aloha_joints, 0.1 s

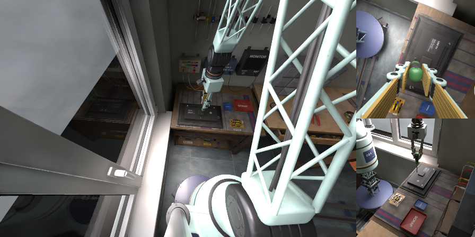R joints -8 33 130 0 18 -95, 599 82 244, 0 0 -100, 97 23 0, 31. Torso joints 211. Camera 49 216 882, 54 5 -84, 9 -100 0
[-0.144, 0.570, 2.262, -0.003, 0.306, -1.661, 0.17, 0.211]

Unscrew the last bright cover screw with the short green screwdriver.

[-0.143, 0.573, 2.265, 0.000, 0.301, -2.005, 0.00, 0.211]
